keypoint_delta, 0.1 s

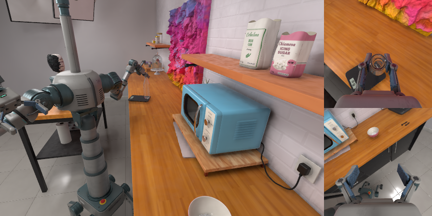R -418 260 471, 80 57 -20, -35 18 -92, 96. L -147 376 1651, 51 66 56, 73 1 -68, 33. Base. Camera 633, 1 40 92, 100 -1 0

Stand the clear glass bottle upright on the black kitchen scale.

R500500500 L473497507485499516497499499 B500500500
